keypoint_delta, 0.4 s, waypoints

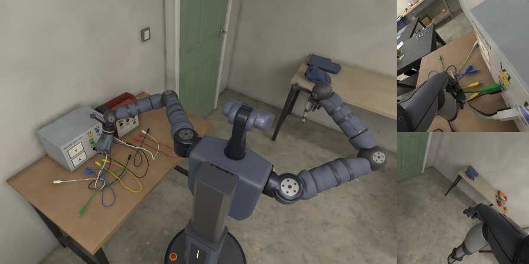R 568 711 930, 0 100 0, 49 0 87, 96, tips 15 -12 123, 21 106 124, 4 106 125, -13 107 122, -28 104 102. L -445 1024 911, -4 97 22, 34 -20 92, 0, tips 11 -50 103, 21 -43 104, 6 -45 63, -10 -43 56, -22 -42 51. Base. Camera 1107, 4 68 73, 100 -7 0

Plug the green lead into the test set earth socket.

R501500499500500501500500501t500500500 L501499499500500501500500501t508494496i501505495m500500500r500500501l501500500 B500500500
